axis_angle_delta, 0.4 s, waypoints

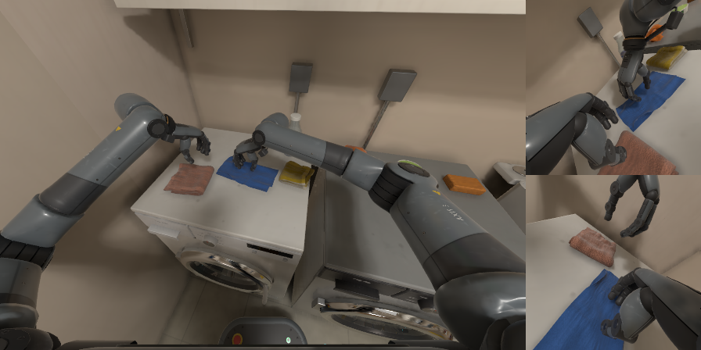R 642 67 888, 0 1 -100, 38 92 1, 36, tips 17 21 123, 26 73 125, 6 73 124, -15 73 121. L 602 224 977, -1 0 -100, -83 57 1, 41, tips 16 -18 123, 26 -76 124, 6 -76 124, -15 -76 121. Base. Head 0 46. Camera 131 0 1365, 70 0 -72, 0 -100 0

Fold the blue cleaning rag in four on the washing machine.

right position: 0.0 0.0 -2.0; rotation: 0.00 -0.84 0.55 0.5; thumb: 0.0 0.0 0.0; index: 0.0 0.0 0.0; middle: 0.0 0.0 0.0; ring: 0.0 0.0 0.0
left position: 0.0 0.0 0.0; thumb: 0.0 0.0 0.0; index: 0.0 0.0 0.0; middle: 0.0 0.0 0.0; ring: 0.0 0.0 0.0
base: 0.0 0.0 0.0
